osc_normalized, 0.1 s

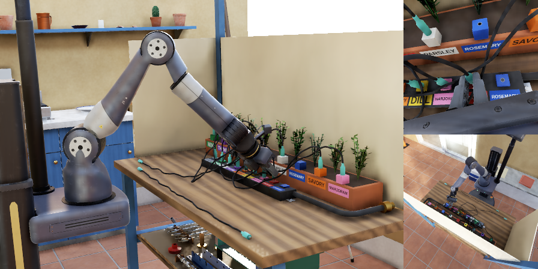R 627 -172 69, 71 12 -70, 19 -98 2, 11. Base. Camera -290 -1504 505, 44 88 -19, 89 -45 -4

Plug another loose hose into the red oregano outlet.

[0.000, 0.001, -0.014, 0.000, 0.000, 0.000, 1.00, 0.000, 0.000, 0.000]
